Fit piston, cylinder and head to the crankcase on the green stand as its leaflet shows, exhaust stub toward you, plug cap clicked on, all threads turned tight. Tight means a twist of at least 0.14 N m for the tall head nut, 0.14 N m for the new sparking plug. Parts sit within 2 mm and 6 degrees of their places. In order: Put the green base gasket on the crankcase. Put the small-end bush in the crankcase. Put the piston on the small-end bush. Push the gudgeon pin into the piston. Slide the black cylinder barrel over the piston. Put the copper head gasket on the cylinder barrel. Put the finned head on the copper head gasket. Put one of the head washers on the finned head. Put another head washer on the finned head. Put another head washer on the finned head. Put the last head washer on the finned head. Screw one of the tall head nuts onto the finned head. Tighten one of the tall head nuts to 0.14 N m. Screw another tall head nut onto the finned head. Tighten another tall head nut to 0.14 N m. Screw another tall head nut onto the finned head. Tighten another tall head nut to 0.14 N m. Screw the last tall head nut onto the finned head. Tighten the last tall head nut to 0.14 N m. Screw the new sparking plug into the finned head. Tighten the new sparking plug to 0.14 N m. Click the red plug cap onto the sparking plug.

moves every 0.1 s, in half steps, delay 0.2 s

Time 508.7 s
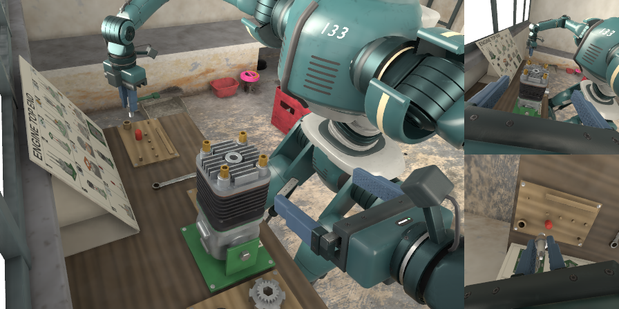C539 R435635457499600500584501446020e470560522 L530576326455526586589500546109e623577306

R526478466500462500500
R526476466500464500500
R526476466499464499500
R526478466499464499500
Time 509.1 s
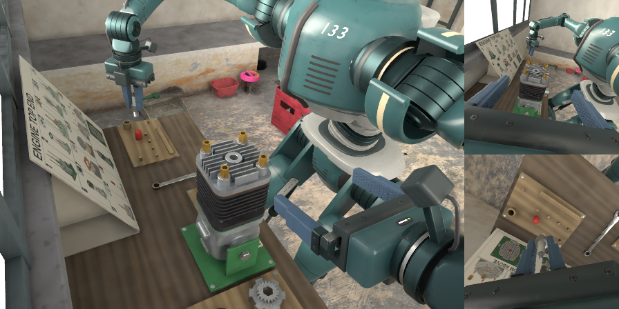C539 R441629450500600501596500472020e467558518 L530576326455526586589500546109e623577306

R524478468500464500500
R526478466500462500500e487482476
R527478468500462500500
R526478469500464500500
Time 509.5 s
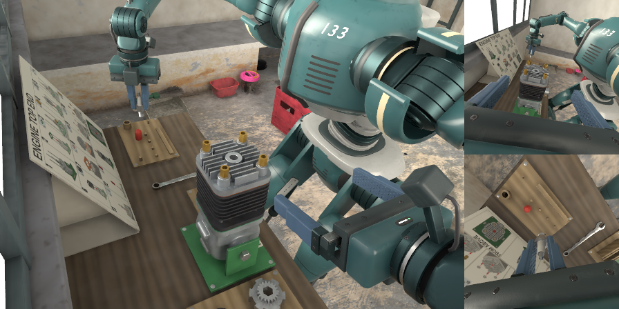C539 R447624443500600500600500500020e465556514 L530576326455526586589500546109e623577306

R526478466499464499500
R526480466499464499500
R526480466500464500500
R526478466500462500500
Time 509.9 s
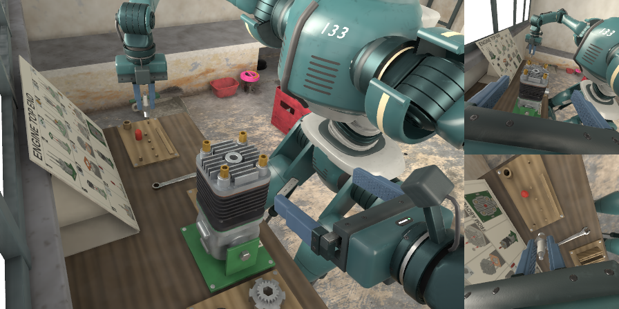C539 R453619435500600500596500528020e462552509 L530576326455526586589500546109e623577306

R526478466500464500500
R526480466500464500500e490480465
R526480466500464500500
R526478466499464499500
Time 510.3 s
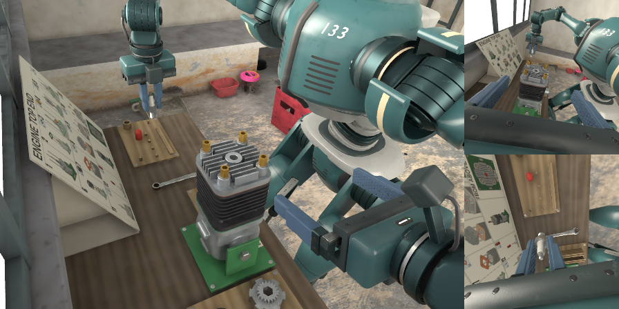C539 R458615428499600500584501554020e459550502 L530576326455526586589500546109e623577306

R527480468499462499500
R526480466500462500500
R527480465500464500500
R526480466500464500500
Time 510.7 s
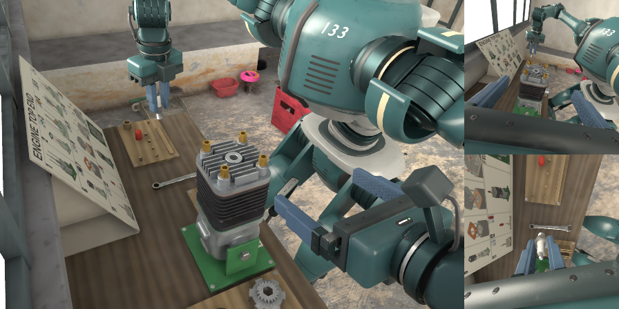C539 R464610420499600500565501576020e457546495 L530576326455526586589500546109e623576306

R527480468500464500500
R526480466500464500500e499484462
R526482466500464500500e500484460
R527480465499462499500e500488460
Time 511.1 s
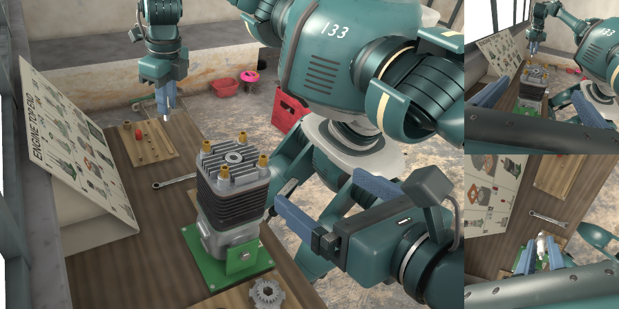C539 R470606412499600500541501591020e455544486 L530576326455526586589500546109e623576306

R526480466499464499500
R526480466500464500500
R527482465500464500500
R527482465499462499500
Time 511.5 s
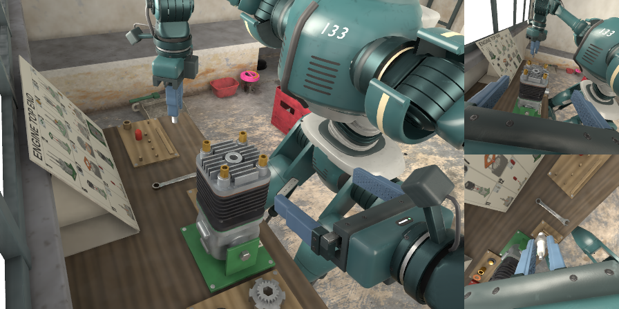C539 R476601405499600499514501599020e455541477 L530576326455526586589500546109e623577306

R527482468500462500500
R526482466500464500500
R527482465499464499500e507490462
R527482465499464499500
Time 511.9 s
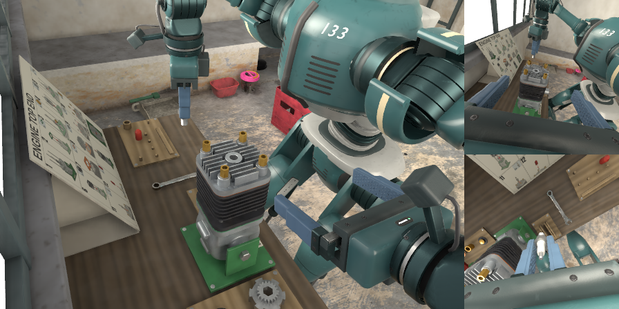C539 R482597397499600499485501599020e456540468 L530576326455526586589500546109e623577306

R527482465500464500500
R528482466500462500500
R527484465500464500500
R527484465499464499500
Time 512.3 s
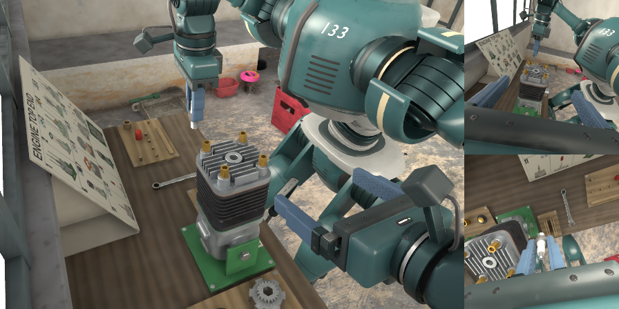C539 R488593389499600499458501591020e457538458 L530576326455526586589500546109e623577306

R527484465499464499500
R528484463499464501500e517492460
R528486463499462501500e520492458
R530486465500462500500e518498459
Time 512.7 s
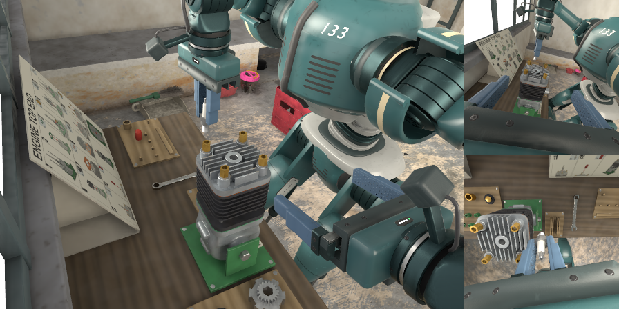C539 R494590381500600499434501575020e460538449 L530576326455526586589500546109e623577306

R528488466500464500500e517502460
R527490465499464499500e520502460
R527494465499464499500
R526502466500464500500
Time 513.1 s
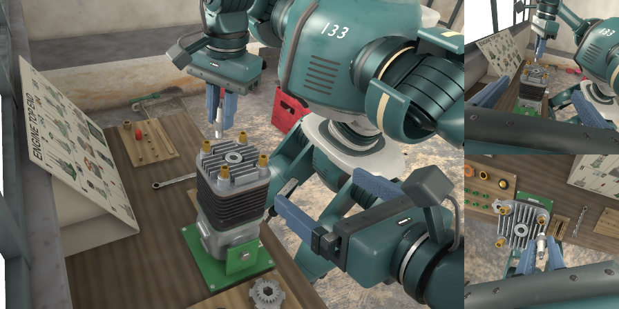C539 R500587373500600499415500553020e464537440 L530576326455526586589500546109e623576306

R523506472500468500500
R514506483499480499500
hold
R500500500500500500500
